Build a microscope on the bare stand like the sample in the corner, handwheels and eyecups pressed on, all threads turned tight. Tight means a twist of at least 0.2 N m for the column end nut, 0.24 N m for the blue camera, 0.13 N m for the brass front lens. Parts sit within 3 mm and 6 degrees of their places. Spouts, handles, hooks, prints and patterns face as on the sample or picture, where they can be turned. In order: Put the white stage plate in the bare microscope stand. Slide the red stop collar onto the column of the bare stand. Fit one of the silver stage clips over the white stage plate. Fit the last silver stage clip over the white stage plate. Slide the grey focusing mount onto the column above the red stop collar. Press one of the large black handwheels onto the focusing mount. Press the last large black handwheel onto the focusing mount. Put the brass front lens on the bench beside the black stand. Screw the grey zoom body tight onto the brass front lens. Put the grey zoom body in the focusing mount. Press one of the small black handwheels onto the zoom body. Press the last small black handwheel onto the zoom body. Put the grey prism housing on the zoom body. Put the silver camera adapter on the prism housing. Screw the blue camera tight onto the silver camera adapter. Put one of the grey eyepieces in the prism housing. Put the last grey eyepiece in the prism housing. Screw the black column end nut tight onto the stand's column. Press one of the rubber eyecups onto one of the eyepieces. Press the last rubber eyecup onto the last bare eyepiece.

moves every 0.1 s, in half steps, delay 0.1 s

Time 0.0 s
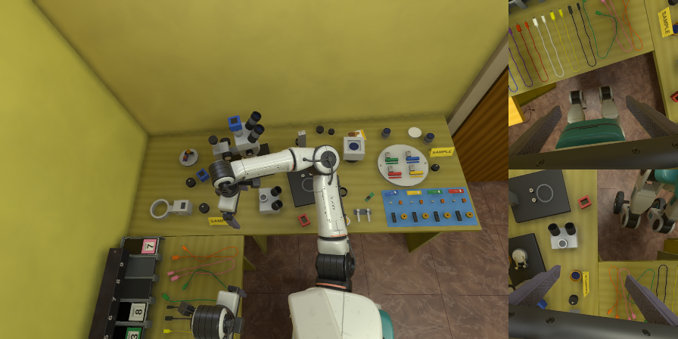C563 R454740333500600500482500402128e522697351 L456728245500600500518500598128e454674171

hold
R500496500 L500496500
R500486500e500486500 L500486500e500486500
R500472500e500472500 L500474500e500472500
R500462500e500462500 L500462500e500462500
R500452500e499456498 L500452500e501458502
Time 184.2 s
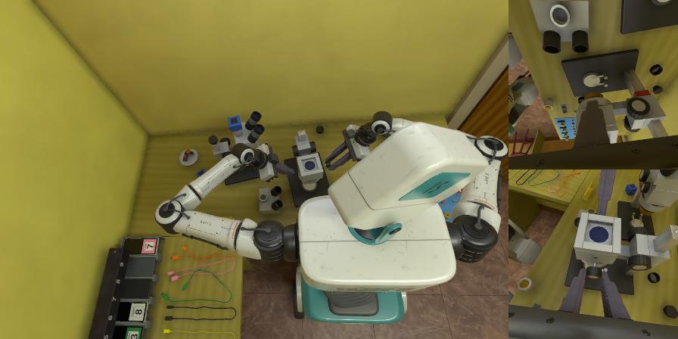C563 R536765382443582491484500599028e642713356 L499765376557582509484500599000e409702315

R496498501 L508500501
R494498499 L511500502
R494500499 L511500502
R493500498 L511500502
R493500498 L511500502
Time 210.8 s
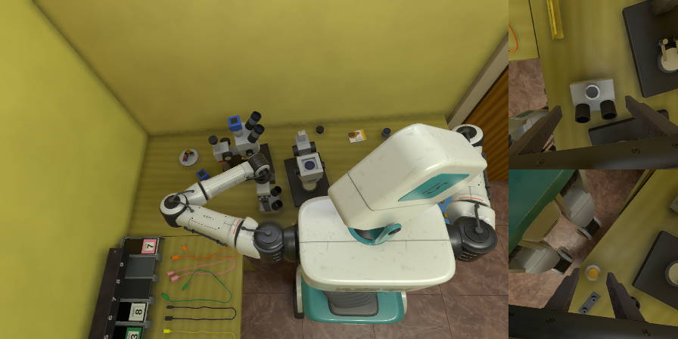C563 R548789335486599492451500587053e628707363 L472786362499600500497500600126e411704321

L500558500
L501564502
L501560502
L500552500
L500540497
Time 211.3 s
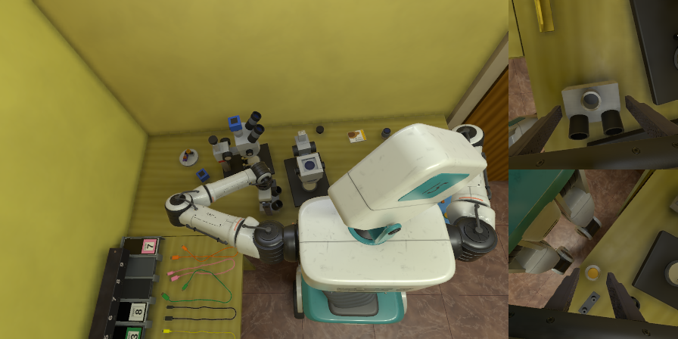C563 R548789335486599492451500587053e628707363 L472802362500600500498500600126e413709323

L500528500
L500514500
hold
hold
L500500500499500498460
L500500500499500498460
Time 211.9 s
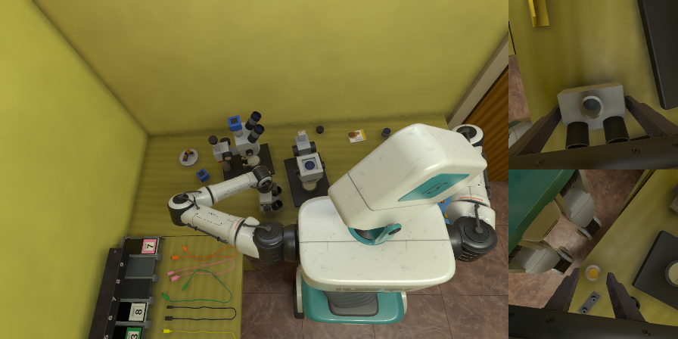C563 R548789335486599492451500587053e628707363 L472806362500600500498500600126e413711324

L500500500500500500460
hold
L500500500500500500460
L500500500500500500490
L500498500500500500490
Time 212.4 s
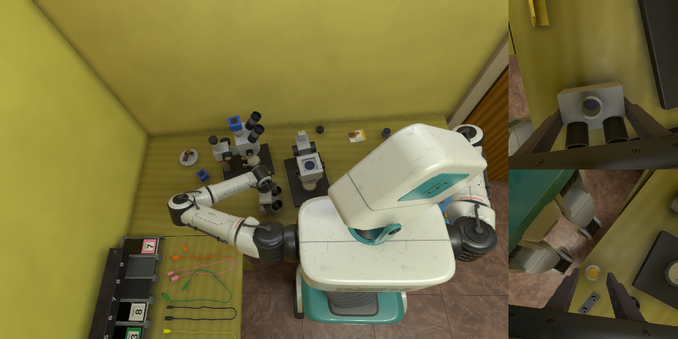C563 R548789335486599492451500587053e628707363 L472806362501600500498500600103e413711324

L500494500500500500490
L500488500
L500476500
L501462504
L502456503
L503452500
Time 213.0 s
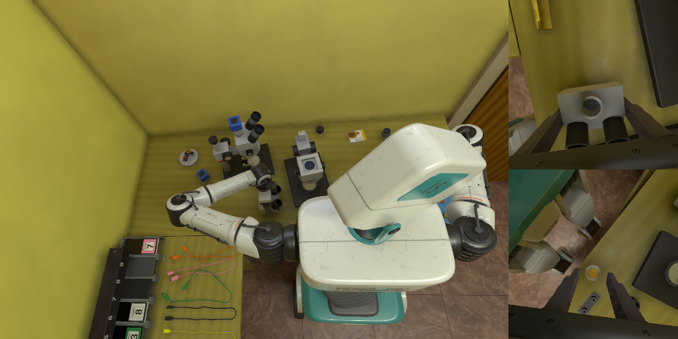C563 R548789335486599492451500587053e628707363 L472800362501600500498500600103e412709322

L500466500
hold
hold
hold
L511478502502512499500
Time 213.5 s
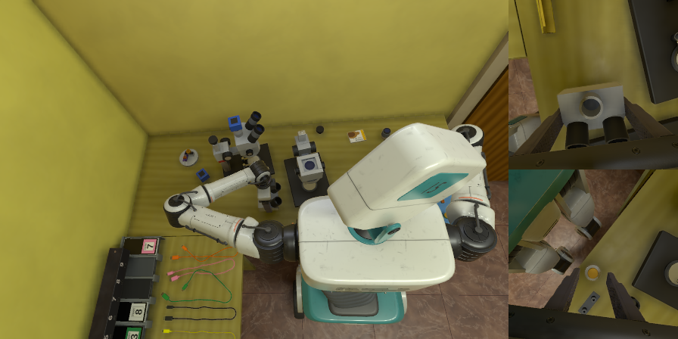C563 R548789335486599492451500587053e628707363 L472797362501600500498500600103e412708322

L521462502503526498500
L531446505506540498500
L534436505506550498500e505482514
L532424506506554498500e501474512
L525416506506556498500e499472506
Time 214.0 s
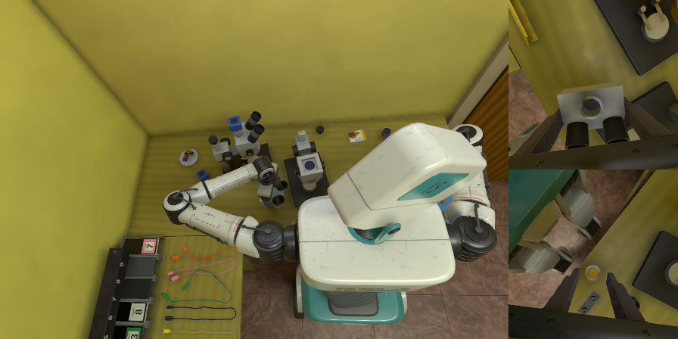C563 R548789335486599492451500587053e628708363 L479783363504600504536495593103e413704324

L514404509506558498500e501472502
L508392514504558499500e501468504
L517386520503552500500e507470522
L535384524504548502500e525464546
L559396529502546503500e543464575
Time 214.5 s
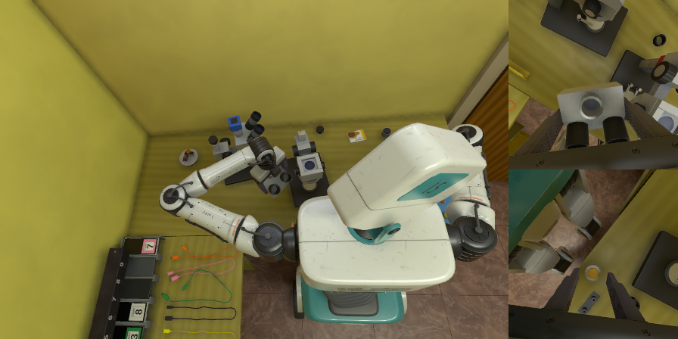C563 R548789335486599492451500587053e628707363 L485755367506600504578493562103e415695329

L579414533501544504500e561464592
L595436537499544506500e582466601
L601452535499542506500e595468594
L594466530499538506500e592474576
L576476525499532506500e579480556
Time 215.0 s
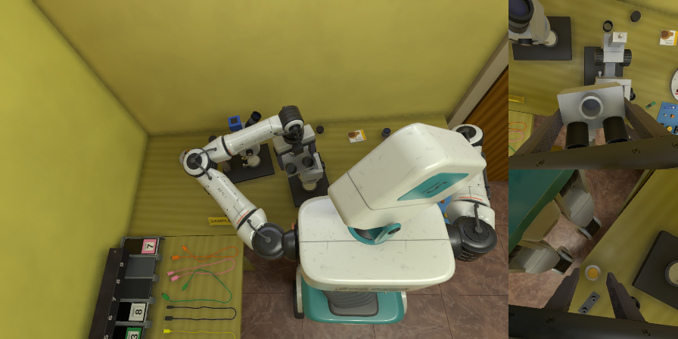C563 R548789335486599492451500587053e628707363 L509740376502600501597498526103e438687355

L548500517500520503500e548494531
L524518509500510500500e520504513
L508516504
hold
hold
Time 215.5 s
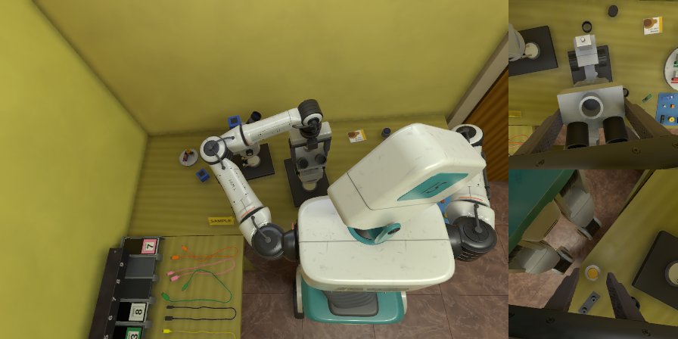C563 R548789335486599492451500587053e628707363 L516743379500600500599500515103e445687359

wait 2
L500500497
L500508497
L500514497
L502516499
L502516499
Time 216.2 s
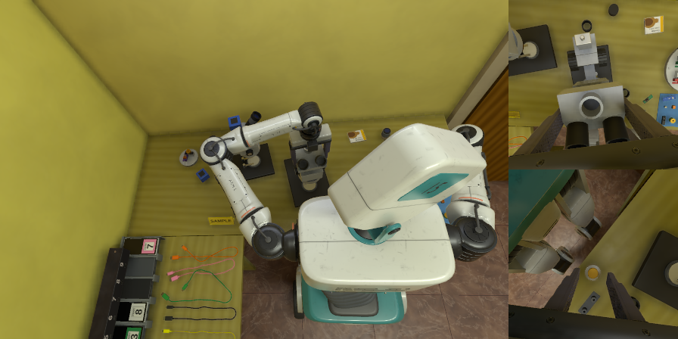C563 R548789335486599492451500587053e628708363 L516747379500600500599500515103e444690359

L500512500
L499508498
L499504498
L500502500
L500502500
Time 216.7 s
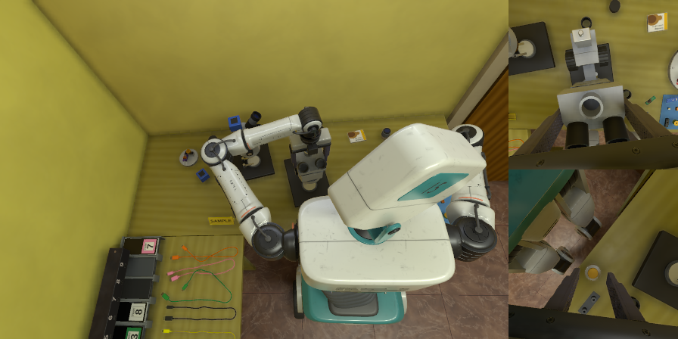C563 R548789335486599492451500587053e628708363 L516751379500600500599500515103e444692359

L500502500
L500502500
hold
hold
hold
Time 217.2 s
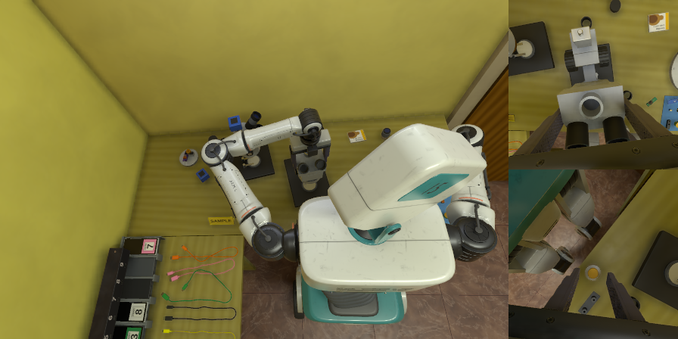C563 R548789335486599492451500587053e628707363 L516753379500600500599500515103e444692359

L499502498500500500512
hold
L499500498
hold
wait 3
R500520500
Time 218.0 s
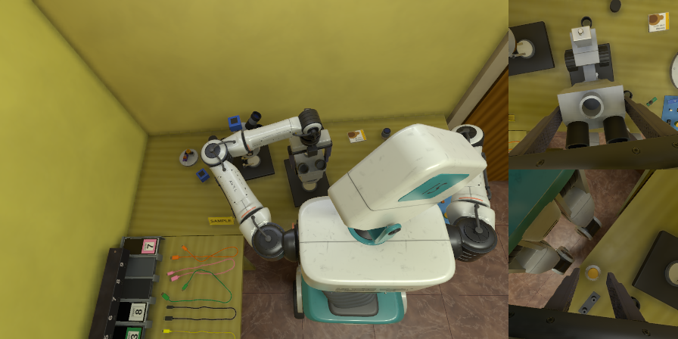C563 R548789335486599492451500587053e628708363 L516753379500600500599500515115e444692359

R500542503500500503500
R500552503
R500550500
R500540500
R500528500
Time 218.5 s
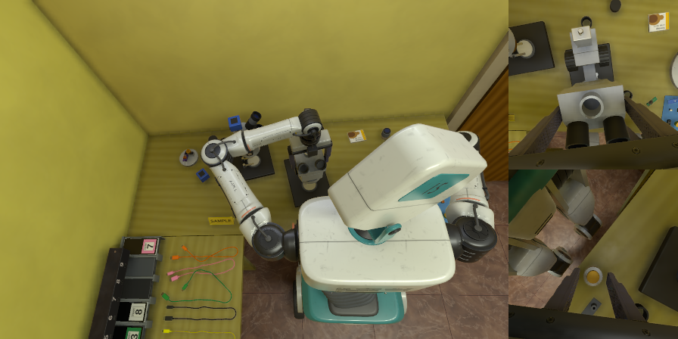C563 R548801335484598491451500587053e628715362 L516753379500600500599500515115e444692359

R500514500
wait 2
R500500500500500500460
R500500500500500500460
R500500500500500500460
hold
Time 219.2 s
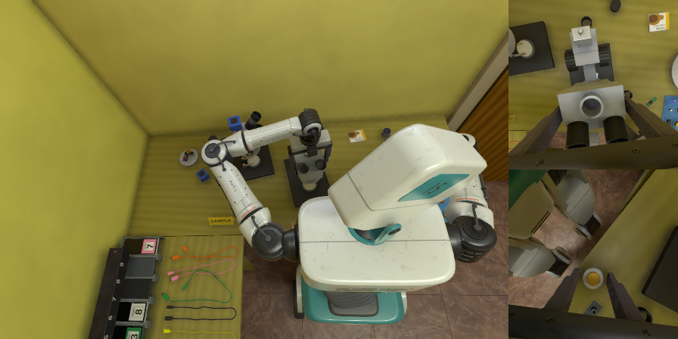C563 R548803335484598492451500587045e628717361 L516753379500600500599500515115e444692359

R500500500500500500463
hold
R502498499
R500494500
R500488500
R500478500
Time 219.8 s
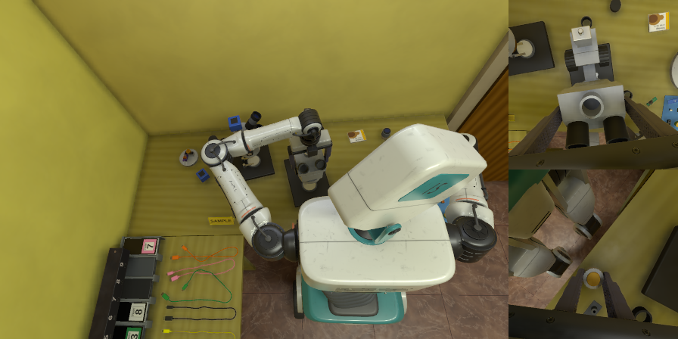C563 R548802335484598491451500587036e628716362 L516753379500600500599500515115e444692359

R500470500
R500466500
R500468500
R500480500
hold
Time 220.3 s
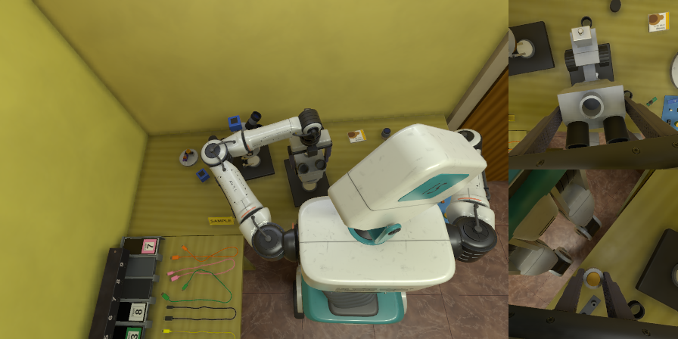C563 R548794335485598492451500587036e629712362 L516753379500600500599500515115e444692359

hold
hold
L500470500
L498438501500498500500
L492416506500492500500
R498496504500502500500 L483412510499482498500
